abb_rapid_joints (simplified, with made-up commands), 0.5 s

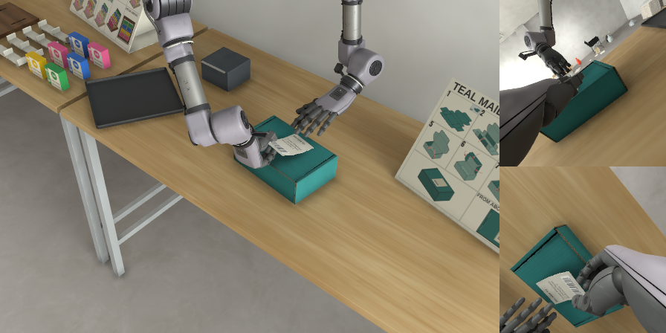R joints -51 5 93 -142 65 -139, -55 -64 939, -47 83 -31, 15 -27 -95, 19, tips 15 30 125, 22 64 126, 5 64 126, -11 40 66, -27 38 60. L joints -54 5 62 -78 54 11, -122 122 879, 6 -27 -96, -23 93 -28, 29, tips 56 -104 74, 30 -143 97, 5 -153 102, -20 -145 98, -44 -122 86. Torso joints 742. Base. Camera 963 -627 1915, -67 33 -67, 44 90 0
T_ROB_R: MoveAbsJ [-50.6,5.4,93.3,-141.6,65.4,-139.3], v10, fine, tool0;
T_ROB_R: g_MoveTo 19.0;
T_ROB_R: Set_thumb [15.0,30.0,124.7];
T_ROB_R: Set_index [22.0,64.4,126.0];
T_ROB_R: Set_middle [5.0,63.7,125.6];
T_ROB_R: Set_ring [-11.3,40.2,65.7];
T_ROB_R: Set_little [-27.1,37.7,59.8];
T_ROB_L: MoveAbsJ [-54.0,4.9,62.0,-78.4,53.8,10.6], v10, fine, tool0;
T_ROB_L: g_MoveTo 29.4;
T_ROB_L: Set_thumb [55.6,-103.8,74.4];
T_ROB_L: Set_index [30.3,-142.9,97.3];
T_ROB_L: Set_middle [5.0,-153.5,101.7];
T_ROB_L: Set_ring [-20.1,-144.8,97.7];
T_ROB_L: Set_little [-44.3,-122.1,85.6];
Set_torso [741.7];
Set_base [0.0,0.0,0.0];

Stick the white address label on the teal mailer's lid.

T_ROB_R: MoveAbsJ [-51.0,4.3,96.3,-146.5,68.3,-137.2], v40, fine, tool0;
T_ROB_R: g_MoveTo 53.1;
T_ROB_R: Set_thumb [14.9,13.2,124.7];
T_ROB_R: Set_index [24.7,87.1,124.0];
T_ROB_R: Set_middle [5.0,80.6,125.6];
T_ROB_R: Set_ring [-11.6,40.7,65.0];
T_ROB_L: Set_thumb [55.7,-103.6,74.2];
T_ROB_L: Set_index [30.2,-143.1,97.2];
T_ROB_L: Set_middle [5.0,-153.6,101.6];
T_ROB_L: Set_ring [-20.0,-144.8,97.8];
T_ROB_L: Set_little [-44.1,-121.3,84.9];
